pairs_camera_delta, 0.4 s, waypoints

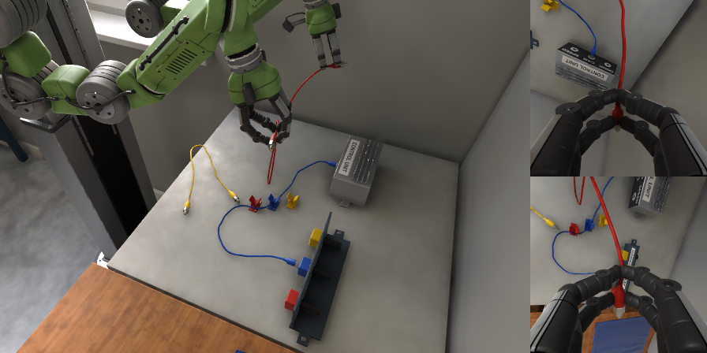R 17 -88 707, 32 69 65, 94 -12 -33, 0, tips 19 -2 146, 18 7 147, -18 12 146, -18 -11 145. L 168 -298 929, 31 71 63, -1 -66 75, 0, tips 18 3 146, 18 -6 146, -18 -10 145, -18 9 145. Base. Camera 773, 1 -68 -73

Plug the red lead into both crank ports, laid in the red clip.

R: position x=+45 y=-45 z=+94 rotation rx=+2.2 ry=-3.6 rz=+1.0 thumb thumb_x=+0 thumb_y=+36 thumb_z=-29 index index_x=+0 index_y=-51 index_z=-48 middle middle_x=+0 middle_y=-50 middle_z=-43 ring ring_x=+0 ring_y=+48 ring_z=-40 | L: position x=-2 y=+47 z=+51 rotation rx=-0.1 ry=+0.3 rz=-0.2 grip=+1 thumb thumb_x=+0 thumb_y=-36 thumb_z=-29 index index_x=+0 index_y=+48 index_z=-44 middle middle_x=+0 middle_y=+46 middle_z=-40 ring ring_x=+0 ring_y=-45 ring_z=-39 | base forward=+0 left=+0 turn_left=+0.0
